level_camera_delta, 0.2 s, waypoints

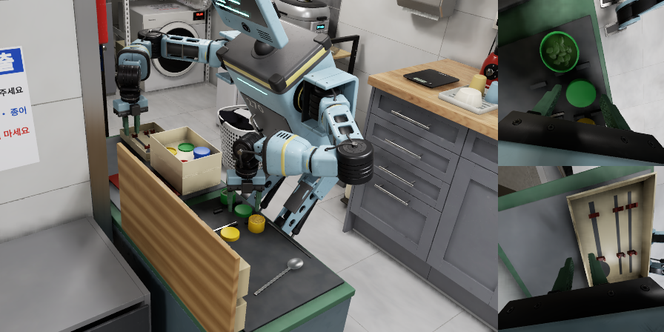R -359 820 1639, 0 100 0, 81 0 59, 28. L 49 875 1282, 1 100 0, 99 -1 12, 72. Base. Camera 903, 4 49 87, 100 -8 0

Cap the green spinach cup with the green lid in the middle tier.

R500500500 L500507500500500500500 B500500500
